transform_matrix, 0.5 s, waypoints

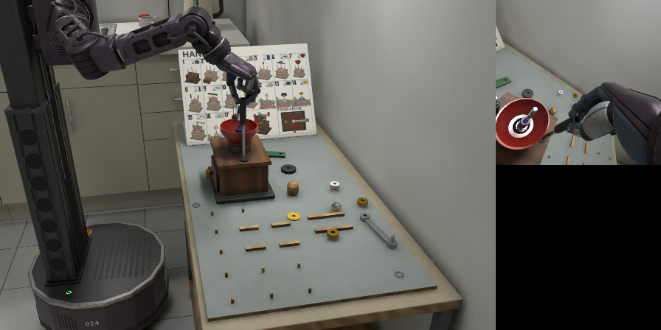R 516 -526 271, 2 4 -100, 99 -10 1, 8, tips 12 28 105, 20 47 106, 5 50 105, -8 36 47, -18 35 43. Base. Camera 395 -1588 656, 11 88 -46, 99 -13 0
matrix: 0.102 0.995 0.015 0.516 0.994 -0.102 0.036 -0.526 0.037 0.011 -0.999 0.271; gripper: 0.008; thumb: 0.012 0.028 0.105; index: 0.020 0.047 0.106; middle: 0.005 0.050 0.105; ring: -0.008 0.036 0.047; little: -0.018 0.035 0.043
base: 0.000 0.000 0.000

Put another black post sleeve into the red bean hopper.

matrix: 0.102 0.995 0.015 0.515 0.994 -0.102 0.036 -0.527 0.037 0.012 -0.999 0.269; gripper: 0.000; thumb: 0.014 0.039 0.102; index: 0.018 0.039 0.103; middle: 0.005 0.047 0.104; little: -0.018 0.034 0.043
